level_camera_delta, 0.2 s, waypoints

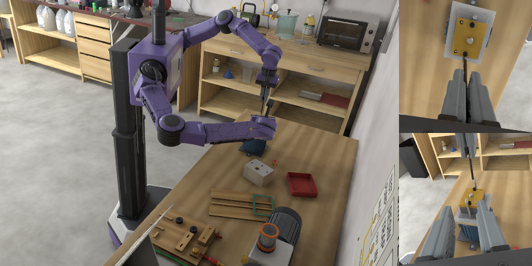R 297 666 1205, 13 31 94, 99 0 -14, 29. L 342 665 1392, 0 100 1, -90 -1 43, 8. Base. Camera 934, 3 53 85, 100 -6 0

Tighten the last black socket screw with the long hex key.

R500500500 L500499500499433499492 B500500500
